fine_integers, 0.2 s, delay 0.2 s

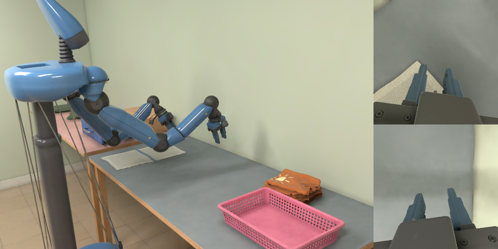R 684 -338 174, 33 15 -93, 93 9 35, 40. L 613 15 151, 37 -44 -82, -78 -62 -2, 30. Base. Camera -452 -1856 759, 51 82 -25, 84 -54 -6
68436,-33829,17402,19597,22020,5031,3983,61276,1494,15142,25037,-12184,7952,2981,0,0,0

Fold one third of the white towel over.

67989,-27567,16496,19904,22041,4372,3583,62151,5474,14600,25134,-13762,7115,2981,2,-16,-1
